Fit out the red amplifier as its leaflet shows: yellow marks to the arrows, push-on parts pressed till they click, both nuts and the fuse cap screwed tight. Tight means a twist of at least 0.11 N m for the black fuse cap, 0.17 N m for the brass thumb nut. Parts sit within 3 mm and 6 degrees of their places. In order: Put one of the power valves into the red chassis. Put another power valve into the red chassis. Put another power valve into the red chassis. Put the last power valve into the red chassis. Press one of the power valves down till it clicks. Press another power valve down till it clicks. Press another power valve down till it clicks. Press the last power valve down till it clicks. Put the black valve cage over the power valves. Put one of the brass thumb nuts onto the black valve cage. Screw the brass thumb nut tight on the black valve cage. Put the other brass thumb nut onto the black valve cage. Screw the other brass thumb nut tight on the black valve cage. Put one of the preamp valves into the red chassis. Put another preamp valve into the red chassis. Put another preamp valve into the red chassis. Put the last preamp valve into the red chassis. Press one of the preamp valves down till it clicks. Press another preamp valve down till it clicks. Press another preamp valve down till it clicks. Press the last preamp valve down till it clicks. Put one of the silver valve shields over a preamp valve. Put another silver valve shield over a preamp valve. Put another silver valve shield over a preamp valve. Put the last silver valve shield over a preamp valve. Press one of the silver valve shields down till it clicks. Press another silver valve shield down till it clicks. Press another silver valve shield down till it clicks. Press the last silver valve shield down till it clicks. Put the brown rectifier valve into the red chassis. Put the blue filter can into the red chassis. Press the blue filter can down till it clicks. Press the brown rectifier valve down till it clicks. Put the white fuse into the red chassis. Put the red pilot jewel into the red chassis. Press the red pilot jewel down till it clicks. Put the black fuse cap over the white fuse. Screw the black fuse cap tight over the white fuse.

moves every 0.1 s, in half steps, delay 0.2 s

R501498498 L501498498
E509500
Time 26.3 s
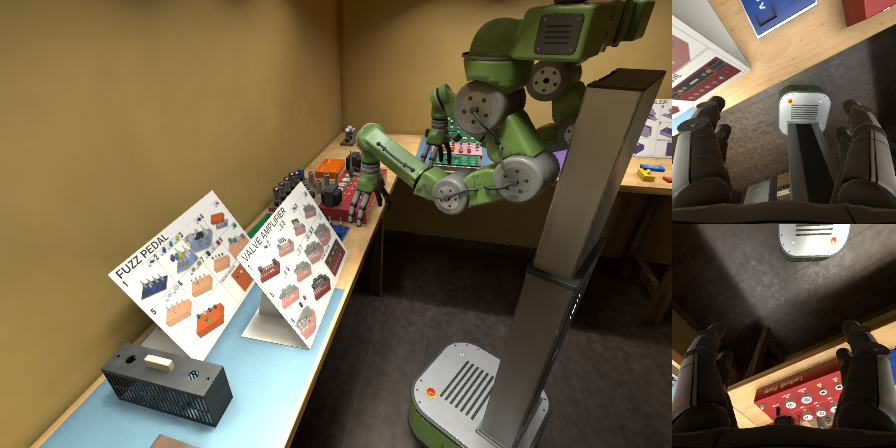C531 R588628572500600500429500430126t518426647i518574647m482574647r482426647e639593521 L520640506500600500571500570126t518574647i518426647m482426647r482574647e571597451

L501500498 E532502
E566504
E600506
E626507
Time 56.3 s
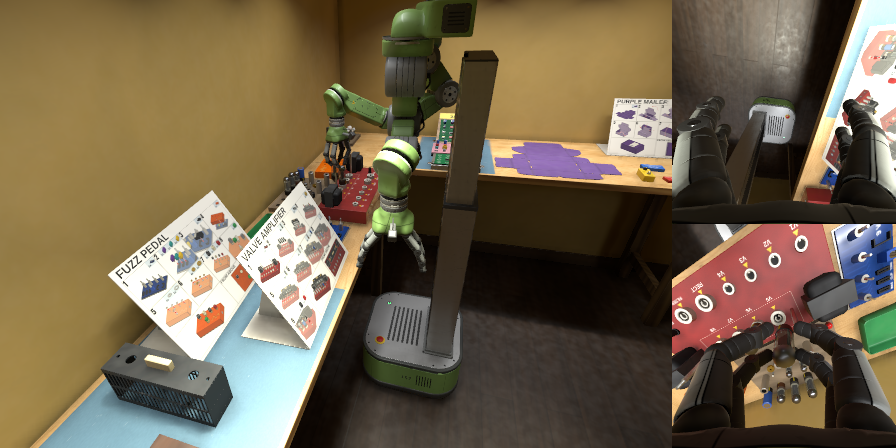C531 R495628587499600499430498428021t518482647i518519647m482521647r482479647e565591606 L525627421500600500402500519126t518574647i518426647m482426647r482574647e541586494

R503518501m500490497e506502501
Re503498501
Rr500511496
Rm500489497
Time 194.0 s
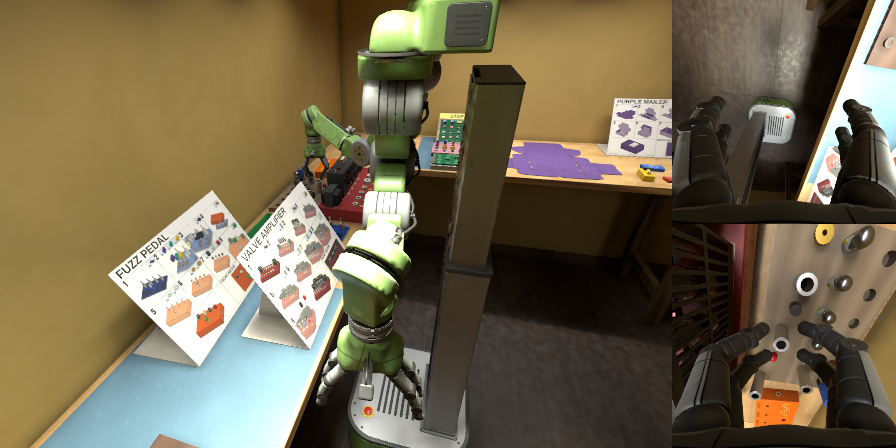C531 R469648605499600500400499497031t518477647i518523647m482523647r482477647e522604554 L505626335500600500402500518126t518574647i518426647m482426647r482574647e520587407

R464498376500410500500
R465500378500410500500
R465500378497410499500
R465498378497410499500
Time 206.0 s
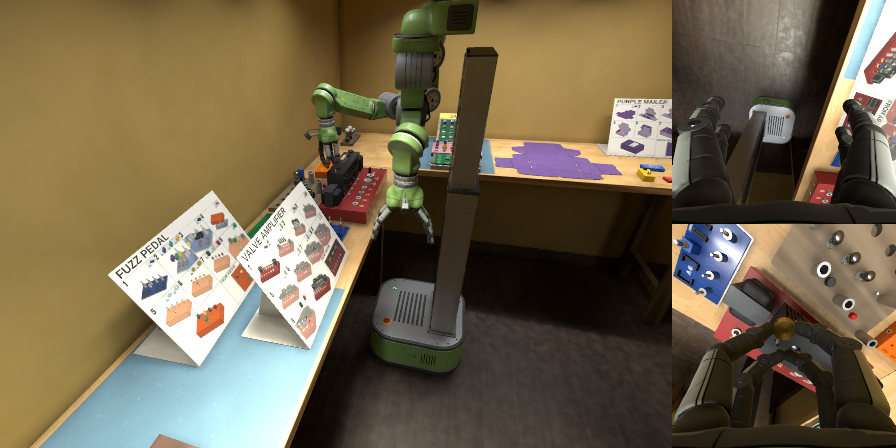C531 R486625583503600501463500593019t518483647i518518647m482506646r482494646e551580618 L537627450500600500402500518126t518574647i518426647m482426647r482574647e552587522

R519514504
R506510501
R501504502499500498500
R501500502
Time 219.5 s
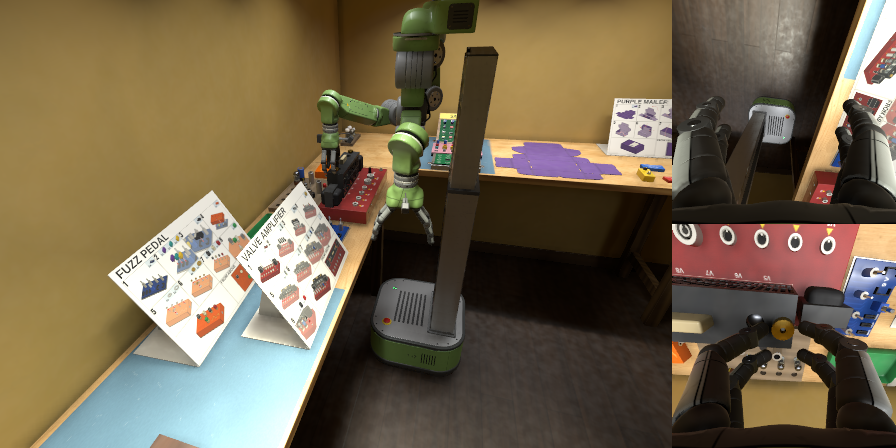C531 R487630583497600501480500402032t518476647i518524647m482523646r482477646e554588619 L537627450500600500402500518126t518574647i518426647m482426647r482574647e552586522

R512498485500378500500
R514498489500380500500
R518500491500380500500
R520500494498380501500
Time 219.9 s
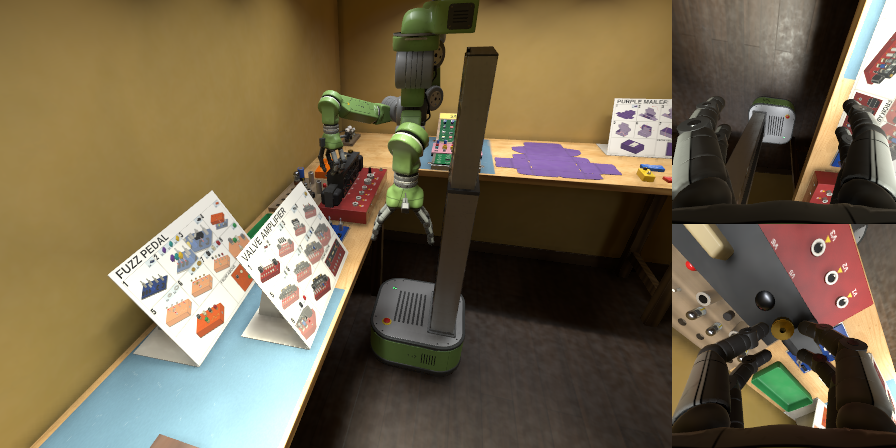C531 R488631579498600498563500422032t518476646i518524647m482523646r482476646e555584619 L537627450500600500402500518126t518574647i518426647m482426647r482574647e552586522

R521498499498378501500e509496503
R521498503500378500500e507504503
R520498506500378500500e506504501
R518500510500380500500e507502503
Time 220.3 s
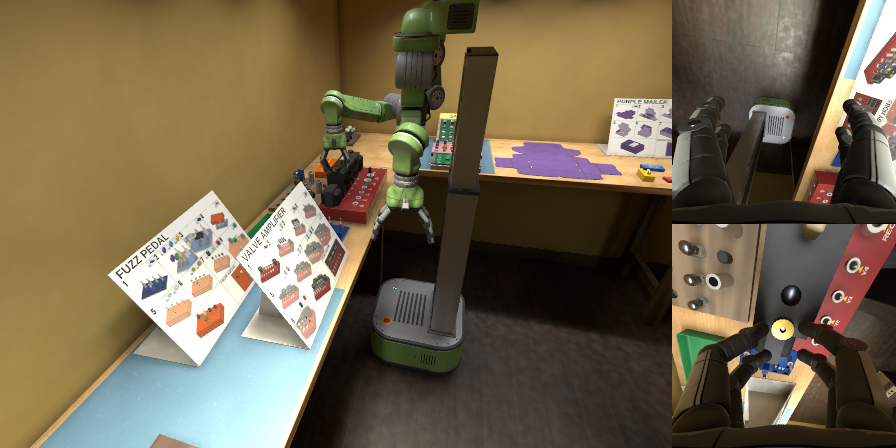C531 R492631578500600496600500510032t518476646i518524647m482523646r482476646e557582619 L537627450500600500402500519126t518574647i518426647m482426647r482574647e552586522

R516500514500380500500e508502505
R512498516500378500500e505502504
R510498520500378500500e505502504
R506500520500378500500e503504505
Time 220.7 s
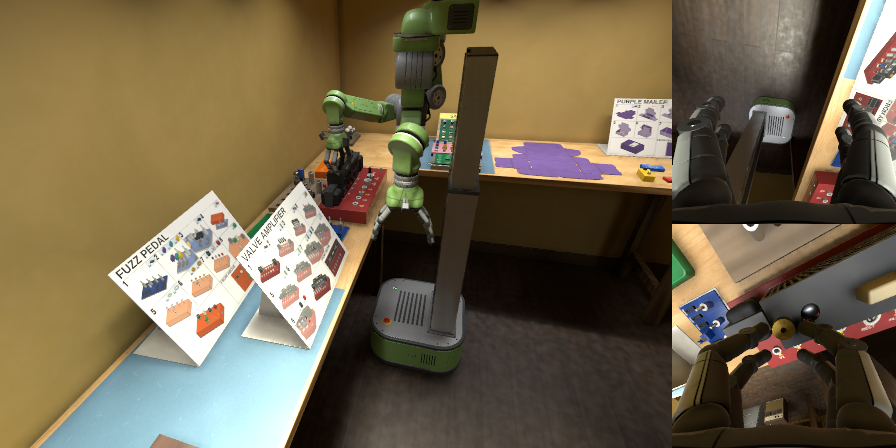C531 R495631579503600498565500576032t518476646i518524647m482523646r482476646e558582620 L537627450500600500402500518126t518574647i518426647m482426647r482574647e552587522

R501500521500378500500e502502503
R499500520500380500500e501498502
R495498518500386500500e499496503
R493500514500400500500
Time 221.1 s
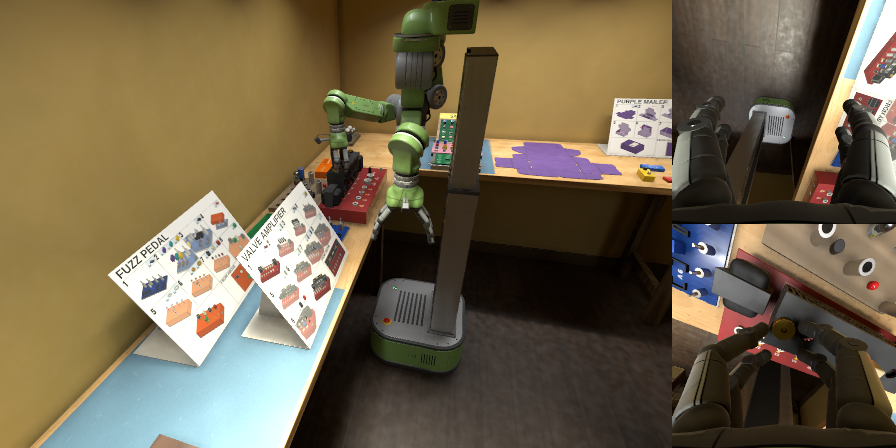C531 R496631583503600501472500596032t518476646i518524647m482523646r482476646e559583621 L537627450500600500402500518126t518574647i518426647m482426647r482574647e552587522

R497500509500438500500
R500500504500476500500
hold
hold
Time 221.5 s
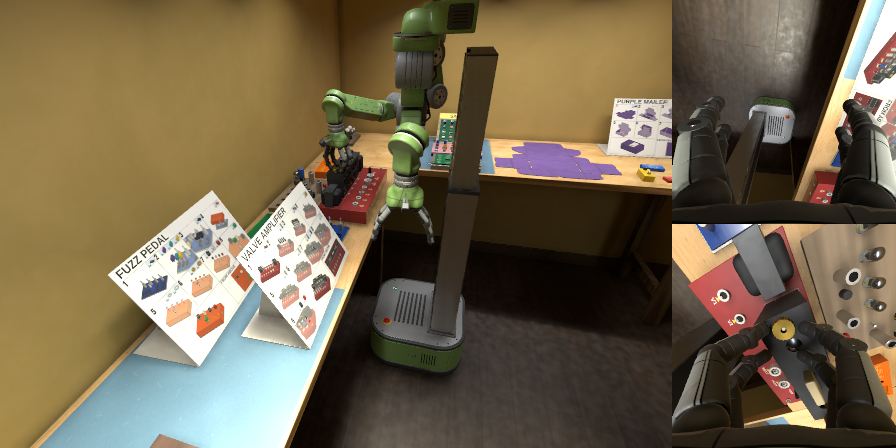C531 R495631586502600503424500564032t518476646i518524647m482523646r482476646e559581622 L537627450500600500402500518126t518574647i518426647m482426647r482574647e552586522

R503498501t500502500i500496499m500498500r500502500
Rt500504500i500494499m500496500r500505500
R503498501500502500500
R503498501500508500500t500504500i500495500m500496500r500505500
R508498497500542500500t500504500i500501500m500496500r500504500
R511500491500580500500t500508497i500487495m500488496r500512496
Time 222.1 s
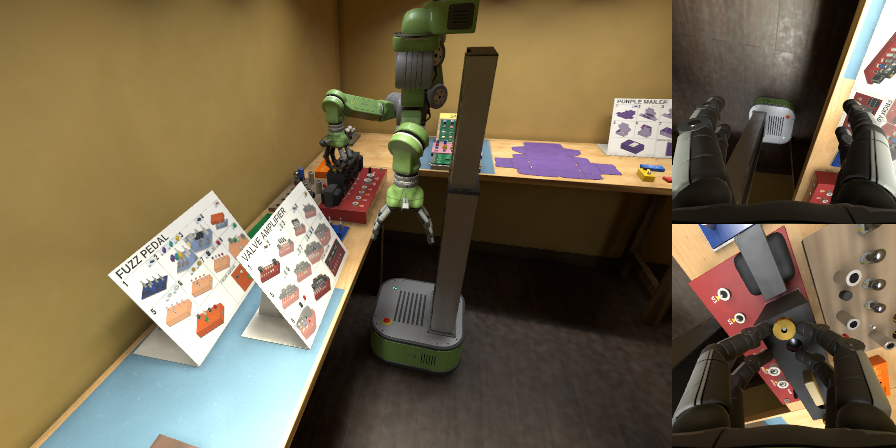C531 R495631586503600503424500565025t518479646i518520646m482521646r482480646e559581622 L537627450500600500402500518126t518574647i518426647m482426647r482574647e552586522

R510500486501604502500t500521490i500468483m500470485r500530484
R507498486501614502500t500531482i500454470m500459472r500542471
R504498483500620500500t500527485i500459474m500471480r500529480
R501498483498622501500t500527486i500461477m500475485r500525485
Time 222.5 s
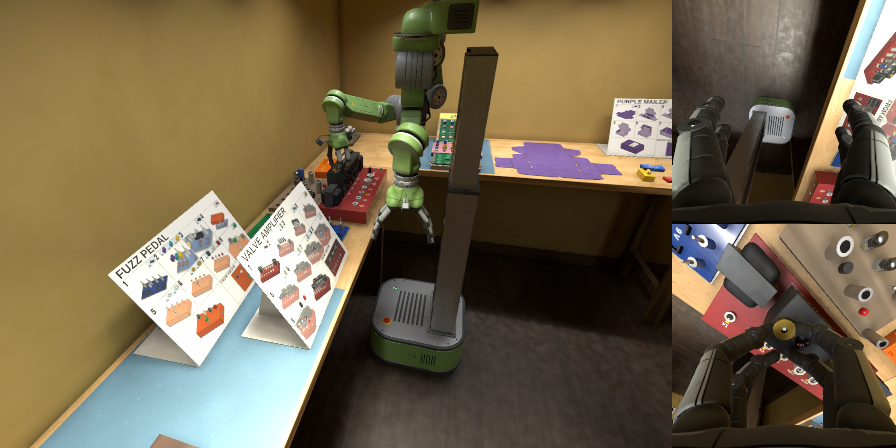C531 R496631584503600502463500593018t518484645i518518646m482508642r482493642e559584621 L537627450500600500402500518126t518574647i518426647m482426647r482574647e552586522

R496496483498622501500t500525488i500464481m500478488r500522488e489516490
R493496485500622500500t501523489i500466482m500479489r500520489e490506492
R490498488500622500500t501522490i500467483m500481490r500519490e488504493
R487498491500622500500t501520491i500470485m500484491r500516491e488508493 Le499500498
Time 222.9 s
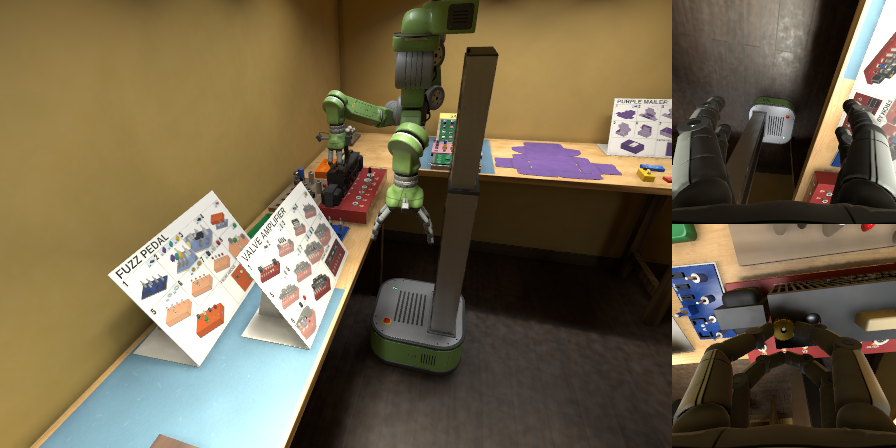C531 R496631580503600498548500588017t518484645i518517645m482505641r482496641e557589620 L537627450500600500402500518126t518574647i518426647m482426647r482574647e552587522

R485498495500622500500t500517493i500473488m500487493r500513493
R484498498500622500500t500516494i500476490m500489495r500511495
R483498504501622502500t500514494i500479491m500491496r500509496e491508497
R485498507501622502500t500513495i500480492m500493497r500507497e494500499
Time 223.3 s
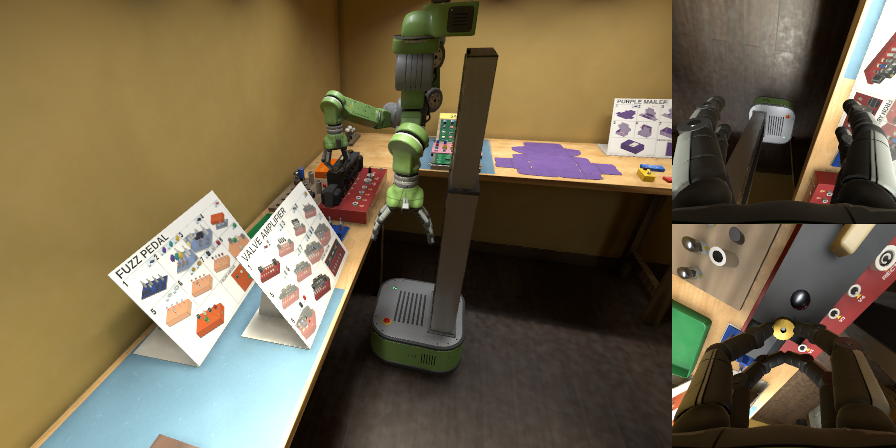C531 R492631578501600497598500519017t519483646i518516646m482506642r482495642e555591618 L537627450500600500402500518126t518574647i518426647m482426647r482574647e552587522

R488498510500620500500t500512496i500483494m500495498r500505498
R488498515500622500500t500510497i500485495m500497499r500503499e494504502
R492498517500622500500i500487495m500498499r500502499e498498504
R496500519500622500500t500508497i500489496m500501500r500499500e500498504
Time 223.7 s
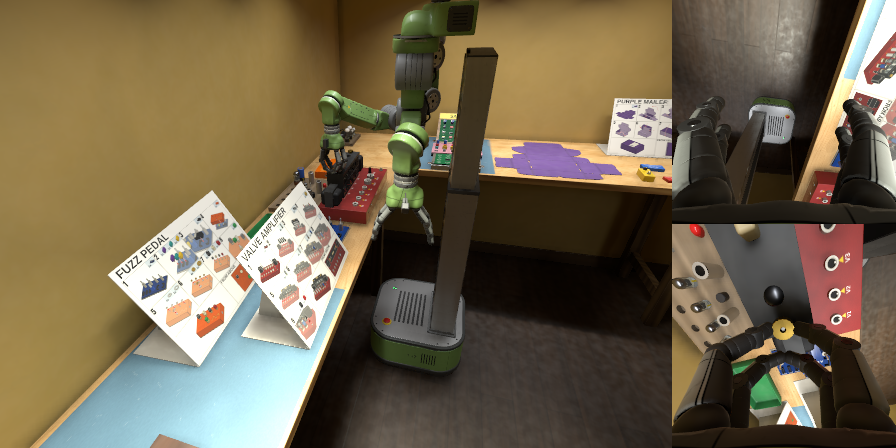C531 R489631578498600497584500445018t518483646i518516646m482506642r482495642e553593617 L537627450500600500402500518126t518574647i518426647m482426647r482574647e552587522

R501500521500622500500t500506498i500492497m500503501r500497501e502500503
R504500521500622500500t500504498i500494498m500505502r500495502e502500503
R507500519500622500500t500503499i500495499m500505502r500495502e505496504
R512500519500620500500i500494498
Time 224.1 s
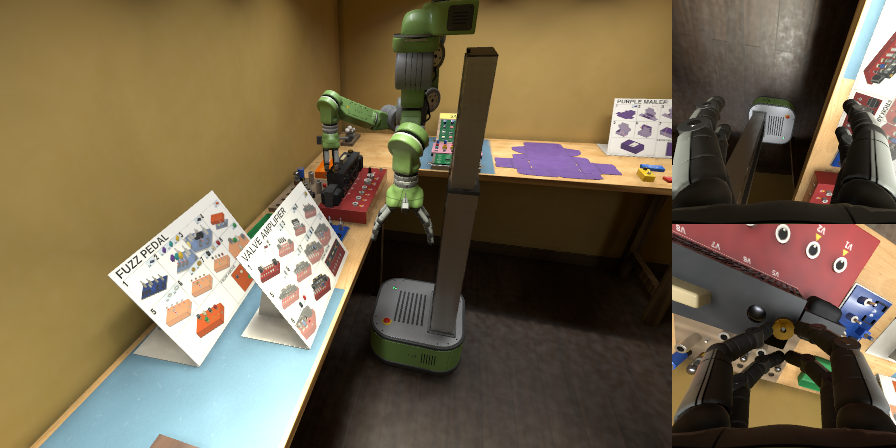C531 R487631582497600500500500400019t518483646i518517647m482508643r482493643e553593618 L537627450500600500402500518126t518574647i518426647m482426647r482574647e552586522

R517498515500620500500t500507498i500491497m500498499r500502499
R518500512500622500500t500509497i500486495m500493497r500507497
R520500509500622500500
R520498506500620500500t501509497
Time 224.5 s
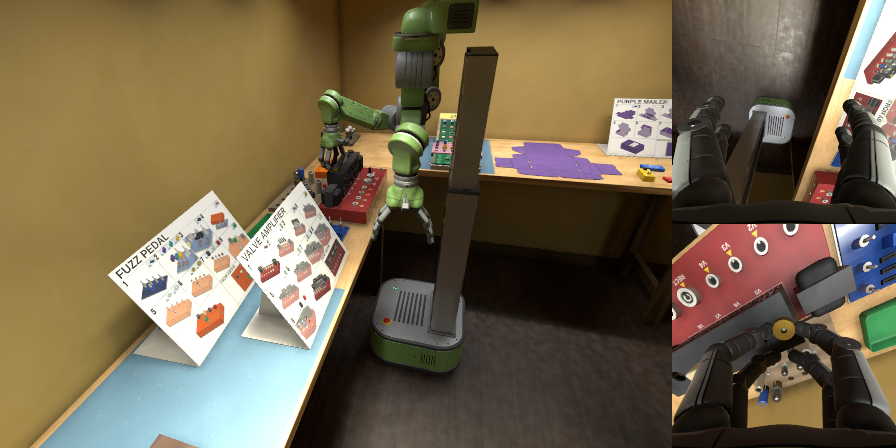C531 R489631586498600502423500436019t518483646i518518647m482512645r482489645e554594619 L537627450500600500402500518126t518574647i518426647m482426647r482574647e552586522

R520498501500614500500t501508497i500488496m500499500r500501500
R518500498500600500500t501506498i500490497m500501501r500499501
R513500499500562500500i500492498m500503502r500497502
Rt500504499i500493498m500504502r500496502
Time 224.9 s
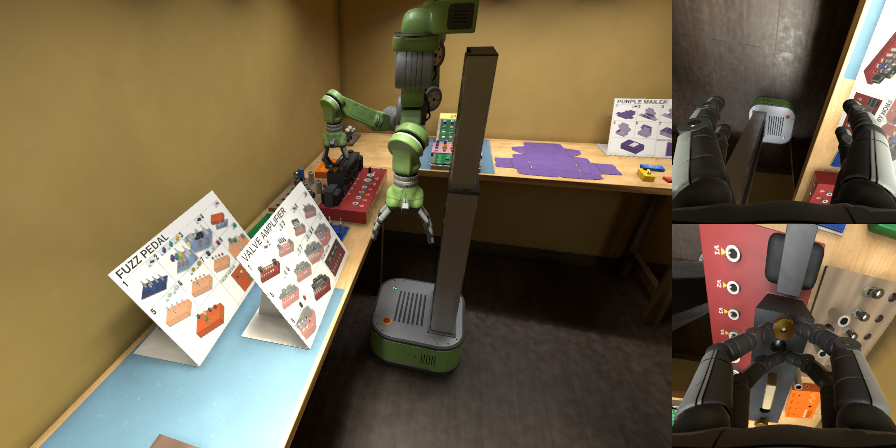C531 R492631587500600503400500508018t518483646i518517647m482507643r482494643e555595620 L537627450500600500402500518126t518574647i518426647m482426647r482574647e552586523

Rt500503499i500494498m500504501r500496501
Rt500502499i500495498m500504501r500496501
Ri500496499m500502501
Rt500501500i500499500m500499500r500501500
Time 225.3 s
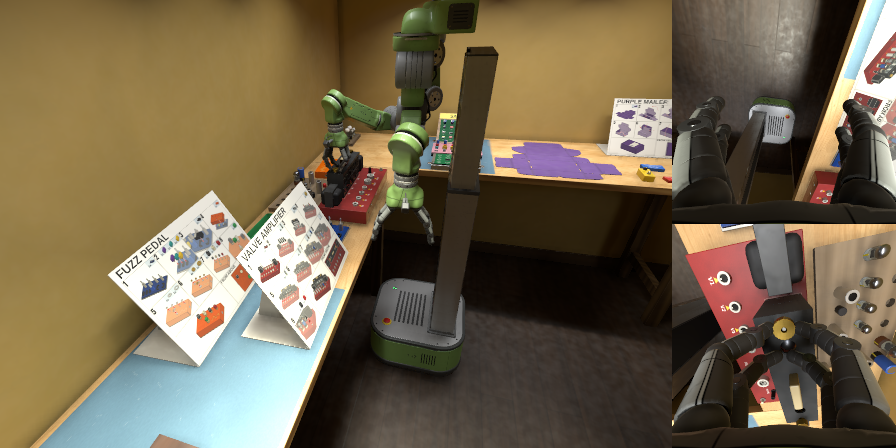C531 R494631586501600503410500544019t519483646i518518647m482510645r482491645e556594620 L537627450500600500402500518126t518574647i518426647m482426647r482574647e552586522

R501498502500492500500t500499500i500501500
R495498503500458500500i500501500m500499499r500501499
R489500505500420500500t500498500i500502500m500501500r500499500
R485500503500396500500t500498500i500502500m500503500r500497500
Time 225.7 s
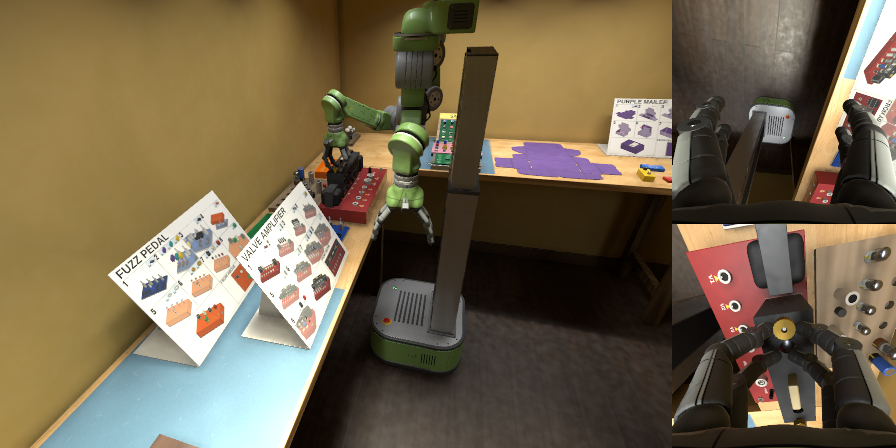C531 R494631586501600503409500541021t519482647i518519647m482512645r482489645e556594620 L537627450500600500402500518126t518574647i518426647m482426647r482574647e552586523

R486498500500384500500t500494500i500505500m500508501r500492501
R485498495500380500500i500506499m500510501r500490501
R486498493500378500500t500497500i500503499m500509501r500490501
R488498489498378501500m500506501r500493501
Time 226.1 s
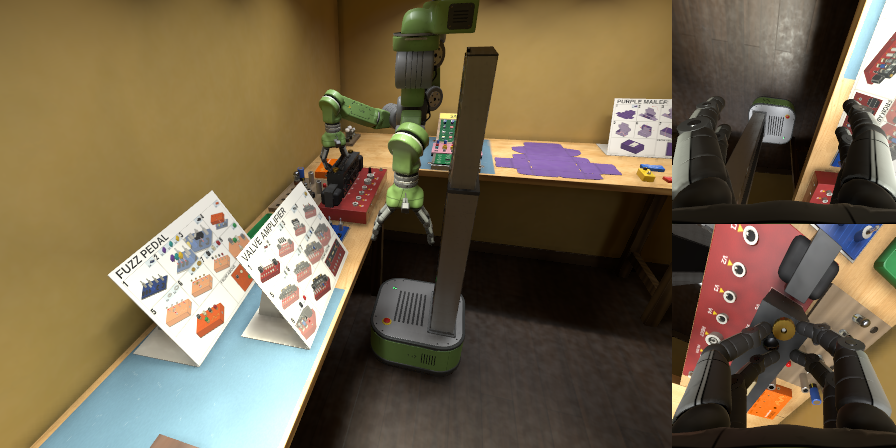C531 R490631586500600503403500474027t519479647i518522647m482514645r482487645e555592620 L537627450500600500402500518126t518574647i518426647m482426647r482574647e552586522

R491498487498378501500i500499500
R497500485498380501500
R501498483501380502500
R504500483501380502500
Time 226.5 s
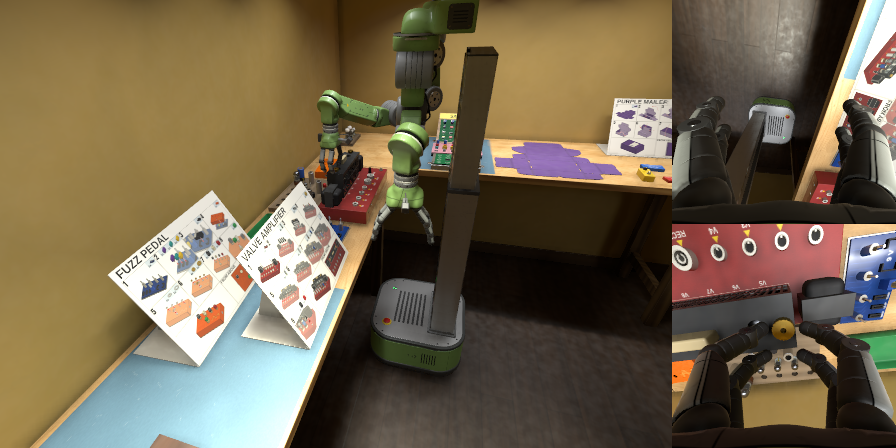C531 R487631583497600501469500405033t519476647i518525646m482523646r482477646e554589619 L537627450500600500402500518126t518574647i518426647m482426647r482574647e552586522

R506498484500380500500
R512498485500380500500
R516498488500378500500
R518498491500378500500
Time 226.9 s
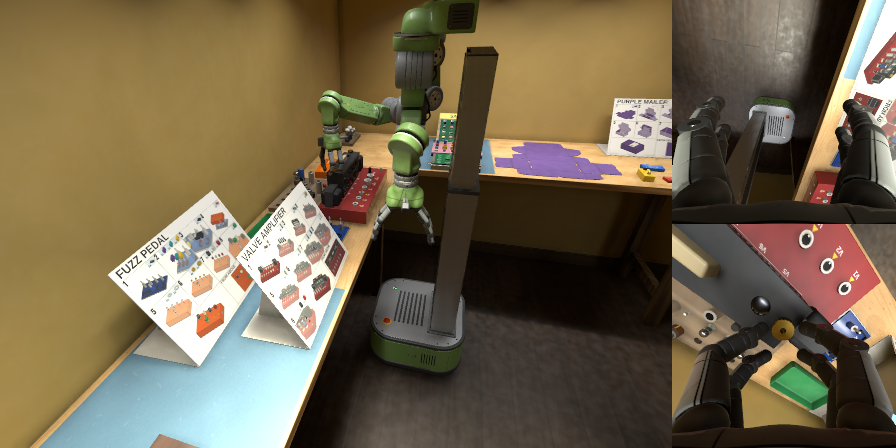C531 R488631580497600499553500415032t519476647i518524646m482523646r482477646e555585619 L537627450500600500402500518126t518574647i518426647m482426647r482574647e552586522

R520498494500378500500
R521498499500380500500e508494502
R521500503499380498500e507504503
R519500507499378498500e507506503
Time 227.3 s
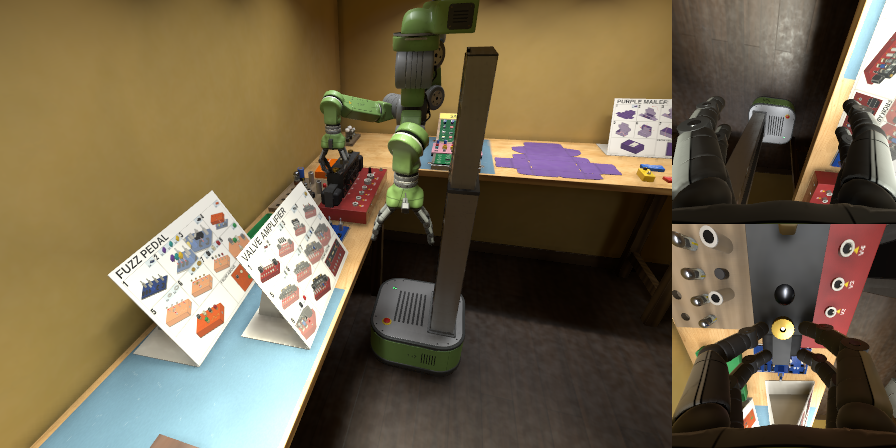C531 R491631578499600497599500488032t519476647i518524646m482523646r482477646e556582619 L537627450500600500402500518126t518574647i518426647m482426647r482574647e552586523

R518500510500378500500e508504505
R516500514500378500500e508504505
R512498516500378500500e506502506
R509498518500378500500e505502504
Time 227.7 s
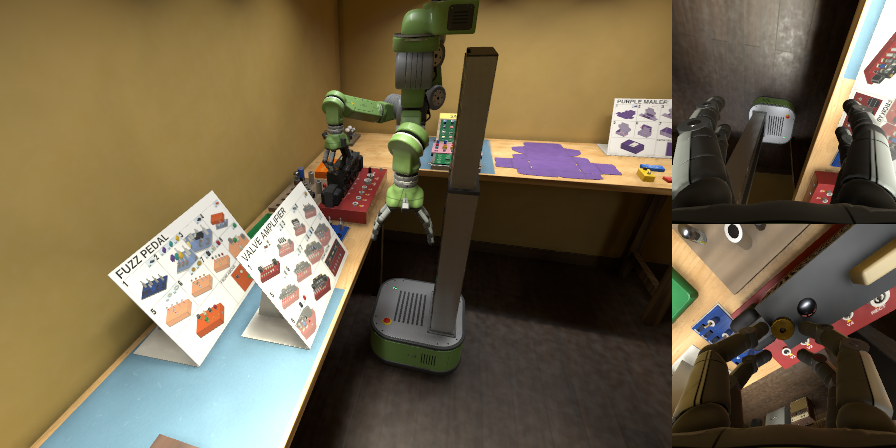C531 R495631579502600498573500569032t519476647i518524646m482523646r482477646e558582620 L537627450500600500402500518126t518574647i518426647m482426647r482574647e552586522

R507500519500380500500e505502504
R501500521500378500500e502502503
R499498520500380500500e499500503
R495498518500386500500e499496503
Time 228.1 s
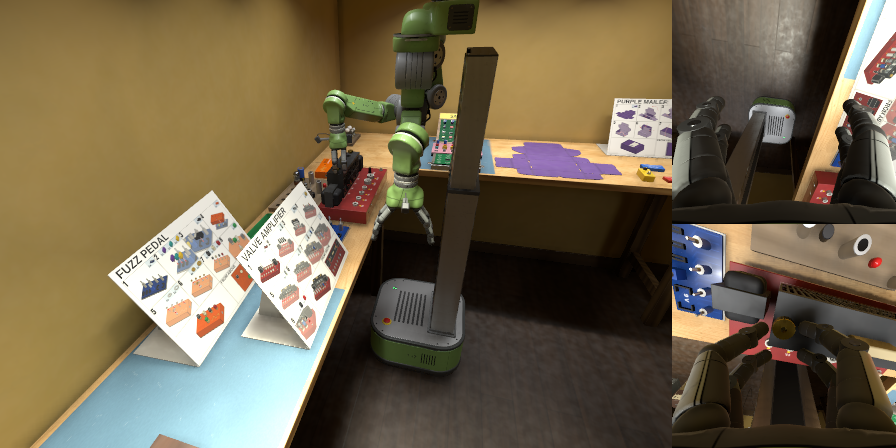C531 R496631582503600500504500600032t519476647i518524646m482523646r482477646e559583621 L537627450500600500402500518126t518574647i518426647m482426647r482574647e552586522

R493500514500400500500
R497500509500438500500
R500500504500476500500
R501498502500496500500
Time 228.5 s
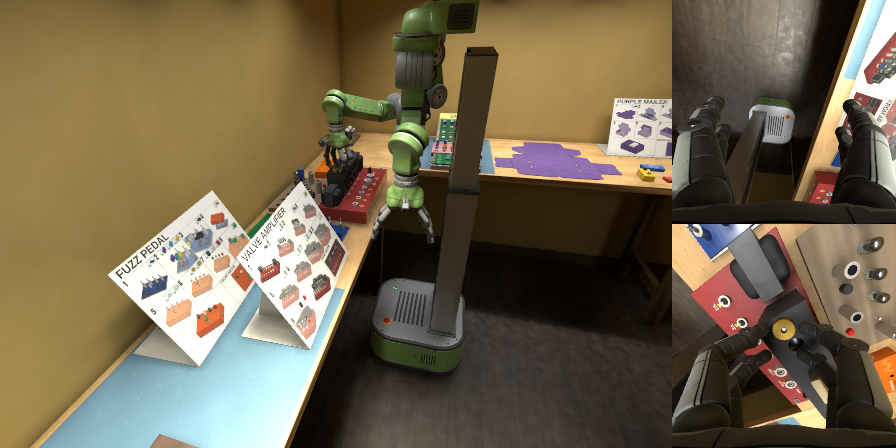C531 R495631585502600502431500572032t519476647i518524646m482523646r482477646e559582622 L537627450500600500402500518126t518574647i518426647m482426647r482574647e552586522

R501498502
Rt500503500i500498500m500498500r500502500
Rt500505500i500496500m500496500r500504500
Rt500505500i500496500
R503500501500502500500t500505500i500496500m500496500r500504500
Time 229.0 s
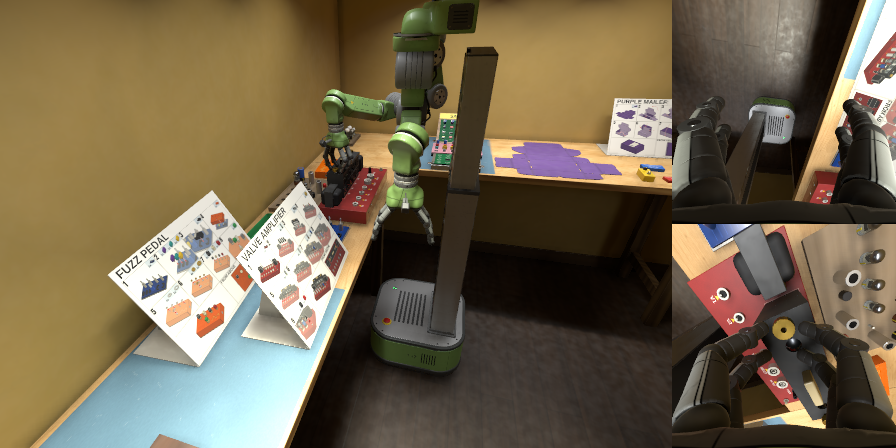C531 R495631586502600503423500564032t519476647i518524646m482523646r482477646e559581622 L537627450500600500402500518126t518574647i518426647m482426647r482574647e552586522

R504500500500508500500i500496500m500496500r500504500
R507498496500542500500t500505498i500494498m500494498r500506498
R509498492500578500500t500516493i500476490m500477490r500522491
R509500487500604500500t500527486i500462479m500465480r500535480
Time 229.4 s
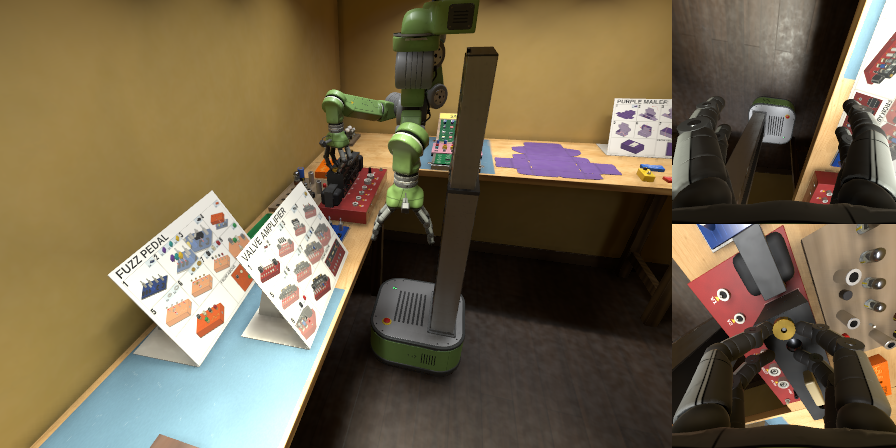C531 R495631586502600503425500566022t519482647i518520647m482519646r482481646e559581622 L537627450500600500402500518126t518574647i518426647m482426647r482574647e552586522

R509498485500616500500r500530482
R504498483500622500500t500524488i500466482m500480489r500520489
R501498483500622500500t500521491i500471486m500485493r500515493
R497498485501622502500t500518493i500475489m500488495r500512495e492518491
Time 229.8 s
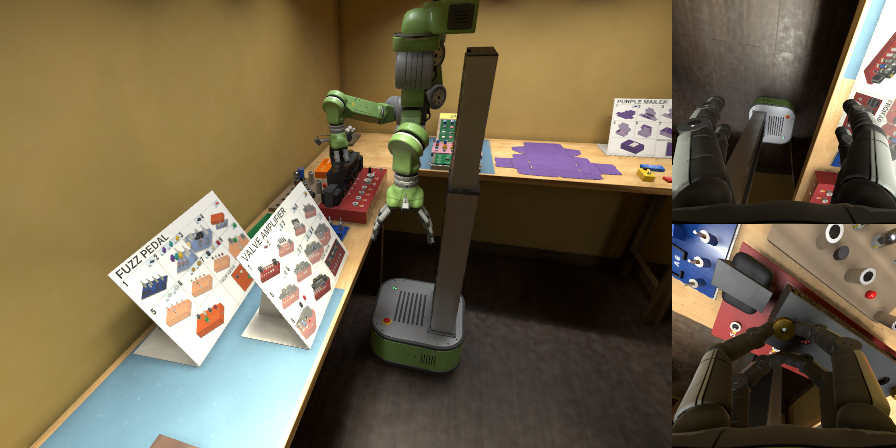C531 R496631583504600501483500599017t519484646i518517646m482505641r482495641e559585621 L537627450500600500402500518126t518574647i518426647m482426647r482574647e552586522

R493498485501622502500t500516494i500477491m500491496r500510496e494510494
R491498489498622501500t500514494i500481492m500494497r500507497e490508492 Le499500498
R487498491498622501500t500511496i500485494m500498499r500503499
R485498495500622500500t500508498i500489497m500501501r500499501e490510495
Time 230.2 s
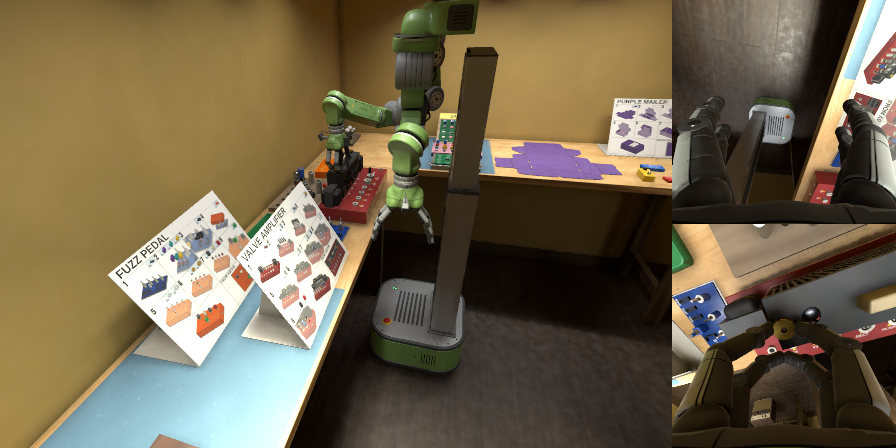C531 R495631579503600498566500575018t519484646i518517646m482505642r482494642e557589619 L537627450500600500402500519126t518574647i518426647m482426647r482574647e552586522

R484498498500622500500t500506498i500492498m500503502r500496502
R485500503500622500500t500505498i500494498m500505502r500495502e491506497
R485500507500622500500t500504499i500495499m500505502r500495502
R488500510500620500500i500496499m500505502r500495502e493506500
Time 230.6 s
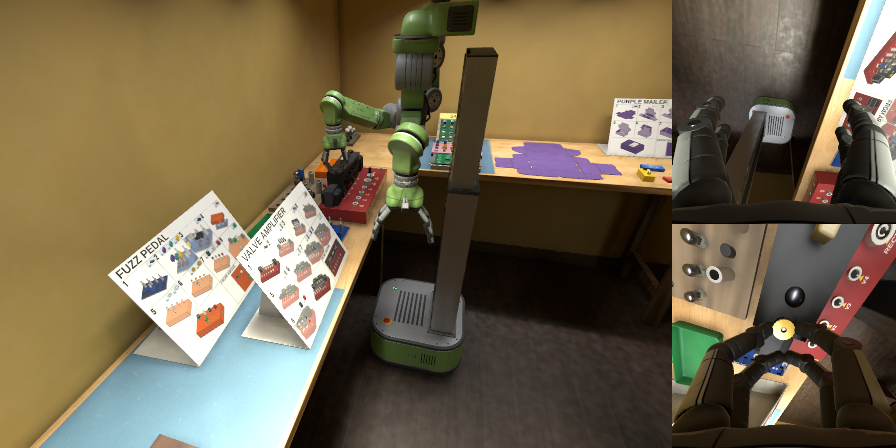C531 R491631577500600497600500497019t519483647i518518647m482507643r482492643e554592618 L537627450500600500402500518126t518574647i518426647m482426647r482574647e552586523

R490500514500622500500t500504499i500497499m500504501r500496501e496504500
R492500517500622500500i500497499m500503501r500497501e498502504
R496500519500622500500t500503499i500498499m500503501r500497500e500502504
R500498519500622500500e503498505
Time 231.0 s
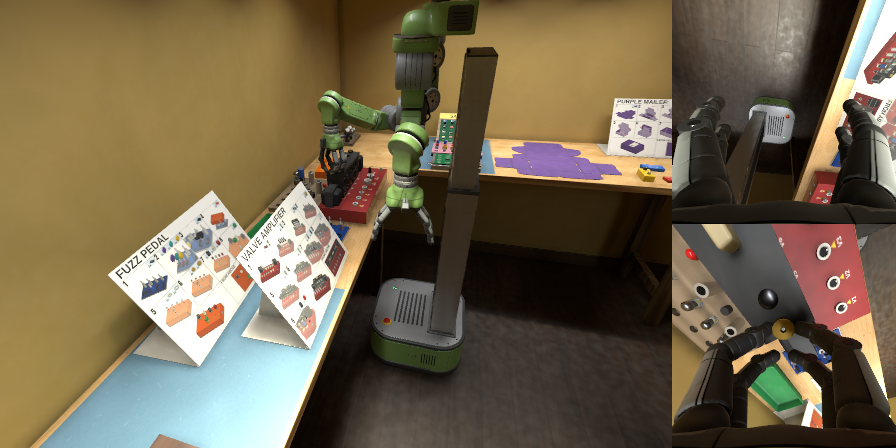C531 R488631579498600498570500429020t519482647i518518647m482512645r482487645e553593618 L537627450500600500402500518126t518574647i518426647m482426647r482574647e552586523

R505500518500622500500t500505498i500495498m500499499r500501499e505498504
R507500519500622500500t500507497i500491497m500495498r500505498e505496504
R511500517500622500500t500510496i500488496m500491496r500509497e508492505 Le500510496
R514498515501622502500t500512495i500484494m500488495r500512495
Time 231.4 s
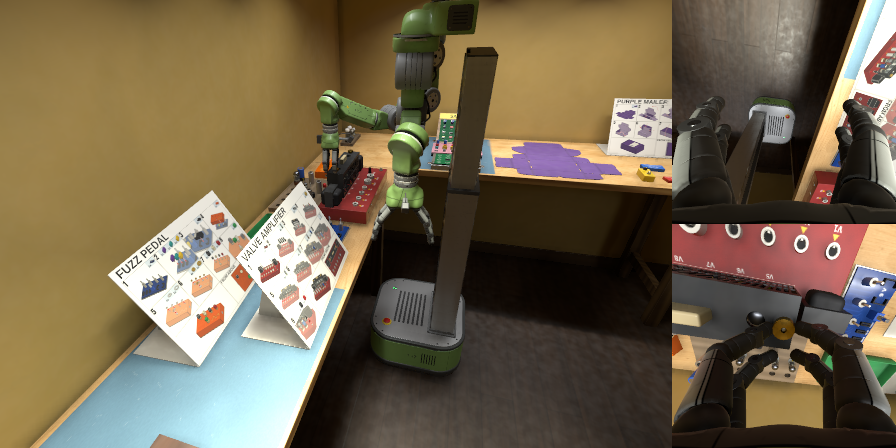C531 R487631583497600500489500401021t518482647i518519647m482515646r482484646e553593618 L537627450500600500402500518126t518574647i518426647m482426647r482574647e552586523

R518498512501620502500t500513495i500482493m500490496r500511496
R520498509500620500500t500512496i500483494m500495498r500506498
R519498504500620500500t500510496i500485494m500498499r500503499
R520498501500616500500t500508497i500487496m500499500r500501500
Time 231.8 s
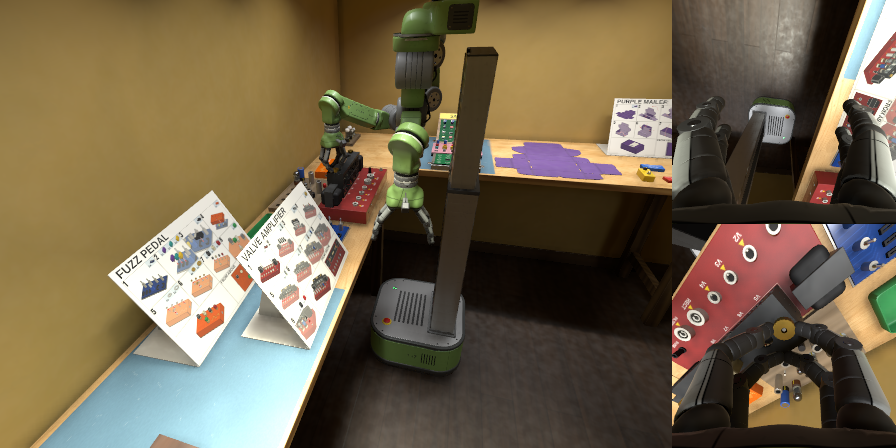C531 R490631586498600504411500455019t518483646i518518646m482506642r482493642e554593620 L537627450500600500402500518126t518574647i518426647m482426647r482574647e552587522

R518498498500600500500t500507498i500491497m500502501r500497501
R512498500498562501500t500505499i500493498m500504502r500496502e507488503 Le499502498
Rt500504499i500494498m500505502r500495502
R503500501500504500500i499495499m500505502r500495502
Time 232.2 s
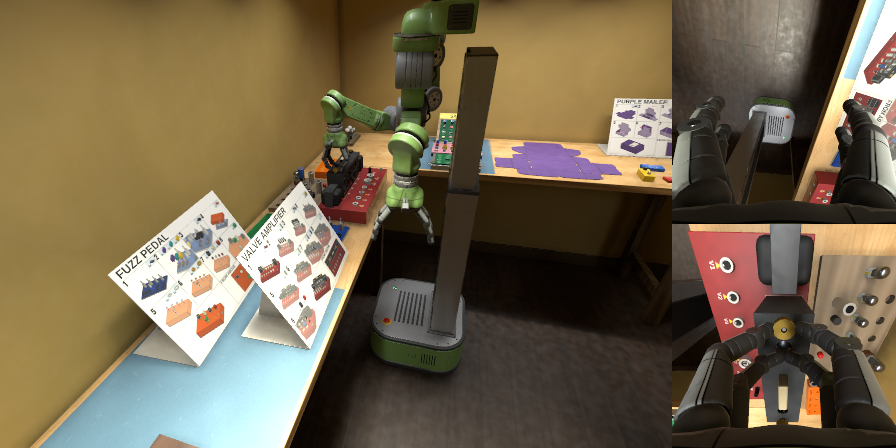C531 R493631586501600504406500534019t518483647i518518646m482507643r482493643e556594620 L537627450500600500402500518126t518574647i518426647m482426647r482574647e552587522

Rt500503499i499496499m500505502r500495502
Ri499497499r500496501
Rt500502499i499497499
Rt500501500i500499500m500499500r500501500
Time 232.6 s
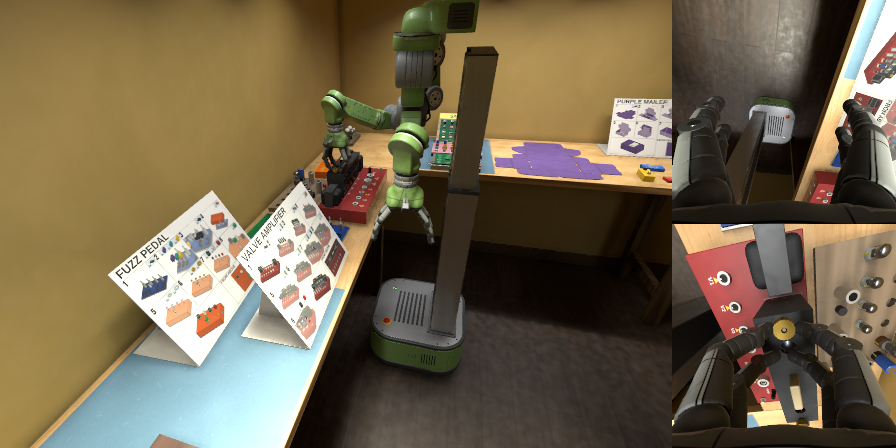C531 R494631586502600503410500544020t518483647i518519647m482512645r482488645e556593620 L537627450500600500402500519126t518574647i518426647m482426647r482574647e552587522

R501500502500492500500t500499500i500501500m500498499r500502499
R496500505500458500500t500499500m500499499r500501499
R490500506500420500500t500498500i500502500m500501500r500499500
R485500503500394500500t500497500i500503500m500503500r500497500
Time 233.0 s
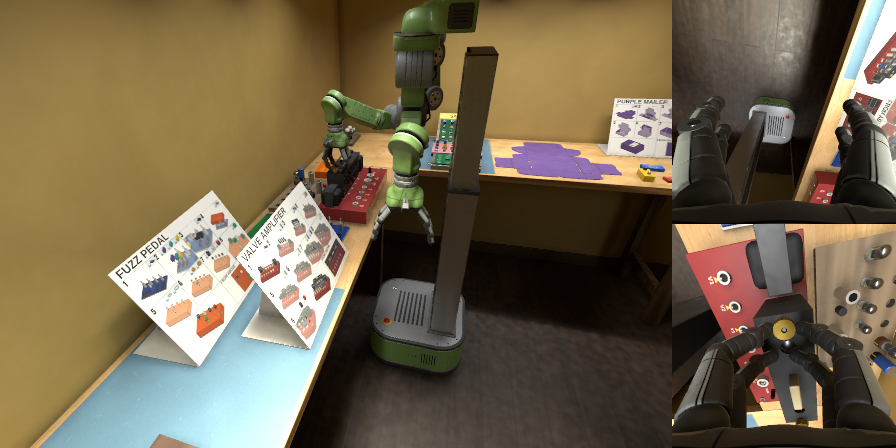C531 R494631586502600503409500542022t518482647i518520647m482513646r482486646e556593620 L537627450500600500402500518126t518574647i518426647m482426647r482574647e552587522

R484500498500384500500t500494500i500506500m500508501r500493501
R485498495500380500500t500494500i500507500m500509501r500492501
R486498493500380500500t500495499i500506500r500493501
R488498489498378501500t500498500i500502500m500505501r500495501
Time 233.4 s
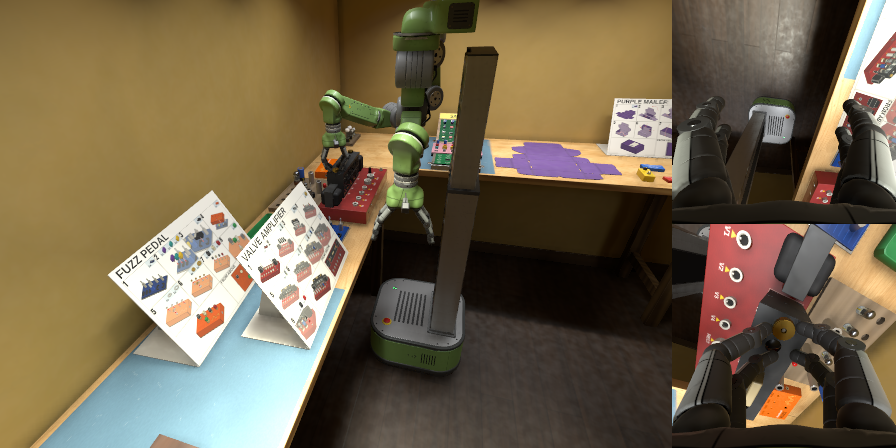C531 R491631587500600504401500484026t518480647i518521647m482514645r482485645e555590620 L537627450500600500402500518126t518574647i518426647m482426647r482574647e552587522

R491498487498378501500t500501500i500498500
R497500485500380500500i500497500
R499498484500380500500
R504498483498380501500
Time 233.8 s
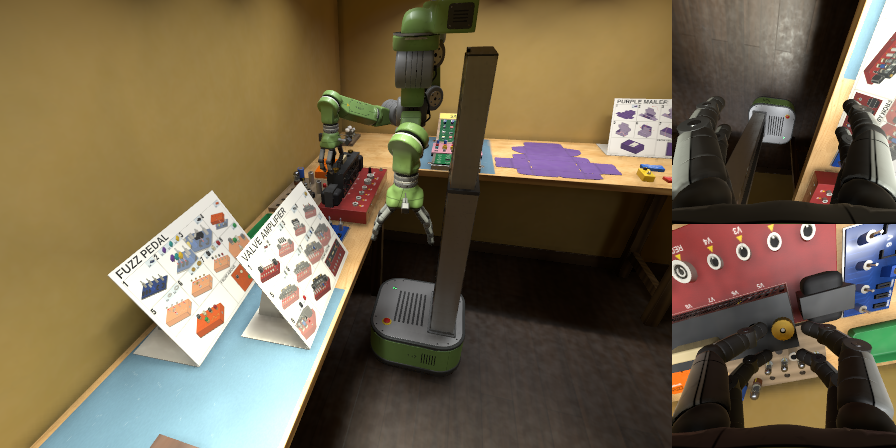C531 R487631584497600501459500409036t518475647i518527647m482523647r482477646e555587620 L537627450500600500402500518126t518574647i518426647m482426647r482574647e552587522

R506498484498378501500
R512498485500380500500
R516498488500380500500
R518500491500380500500
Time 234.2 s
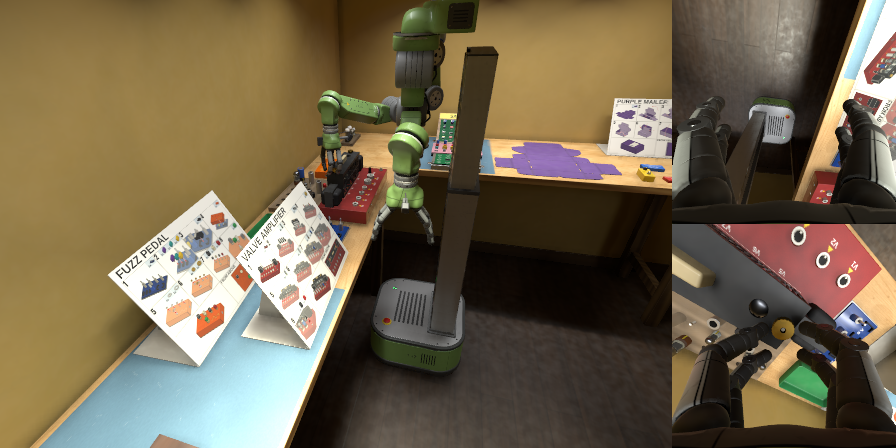C531 R487631580497600498544500410033t518476647i518524647m482523647r482477647e555584619 L537627450500600500402500518126t518574647i518426647m482426647r482574647e552587522

R518500495498378501500e508498502
R521498499498378501500e508504502
R521498503500378500500e508504502
R520498506500378500500e507504503
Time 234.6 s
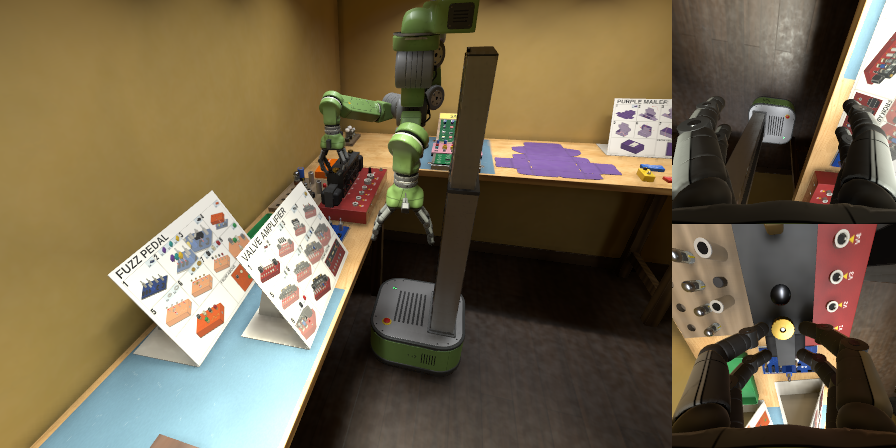C531 R491631578499600497597500476033t518476647i518524647m482523647r482477647e556581619 L537627450500600500402500519126t518574647i518426647m482426647r482574647e552588522

R520500509500380500500e507506503
R516500514500378500500e508506505
R512498516500378500500e505502504
R509500518500378500500e505502504
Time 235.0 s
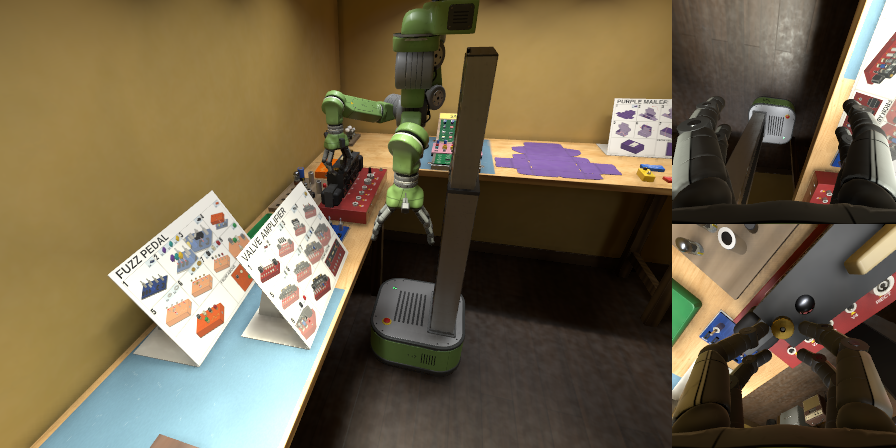C531 R495631578502600497580500560033t518476647i518524647m482523647r482477647e558583620 L537627450500600500402500518126t518574647i518426647m482426647r482574647e552588522

R507500519500378500500e505502504
R501500521500380500500e502500503
R499498520500380500500e500500504
R495498518500386500500
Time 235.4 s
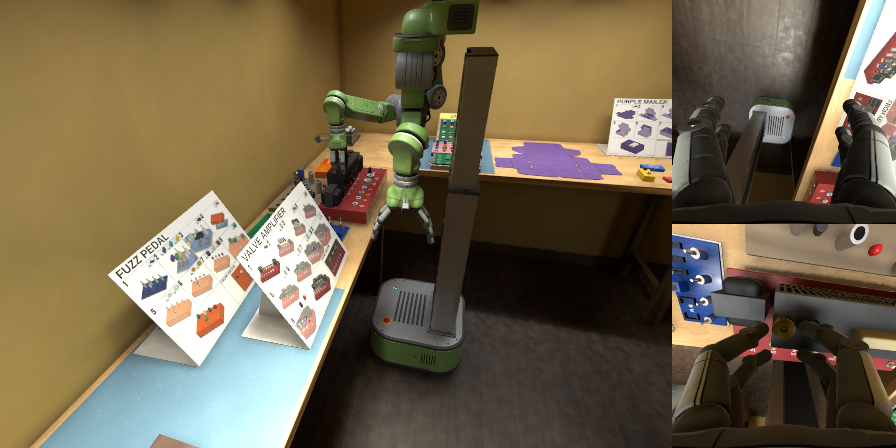C531 R496631582504600500504500600033t518476647i518524647m482523647r482477647e559583621 L537627450500600500402500518126t518574647i518426647m482426647r482574647e552588522

R493500514500400500500
R497500509500438500500
R500500504500476500500
hold
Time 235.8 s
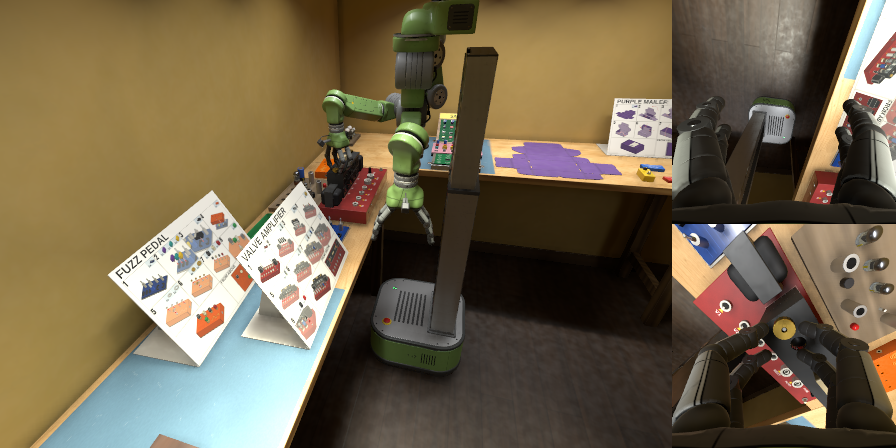C531 R495631585503600502431500572033t518476647i518524647m482523647r482477647e559581622 L537627450500600500402500518126t518574647i518426647m482426647r482574647e552588522

hold
hold
Rt500506500i500495500m500495500r500505500
R501500502
R501500502500502500500t500506500i500495500m500495500r500505500
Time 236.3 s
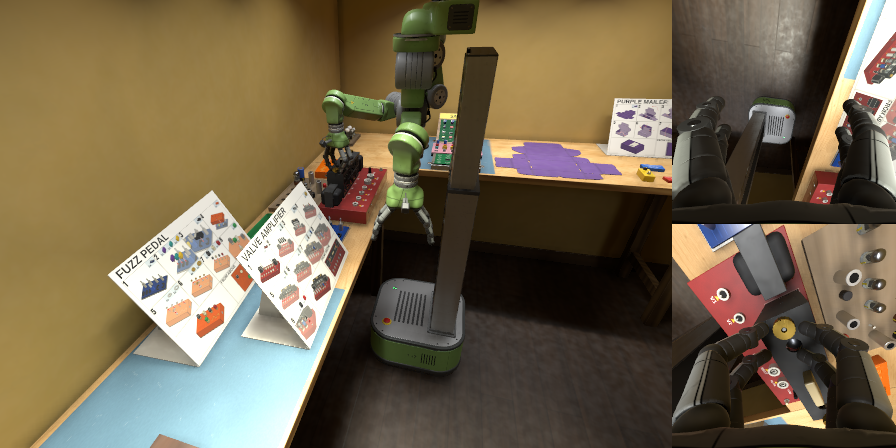C531 R495631586502600503423500564033t518476647i518524647m482523647r482477647e559581622 L537627450500600500402500518126t518574647i518426647m482426647r482574647e552588522

R503500501500508500500t500504500i500495500m500495500r500505500
R505500497500540500500t500507498i500491497m500490497r500509497
R509500492500576500500t500521490i500471486m500472486r500528486
R509500487500602500500t500531482i500458473m500460473r500540474
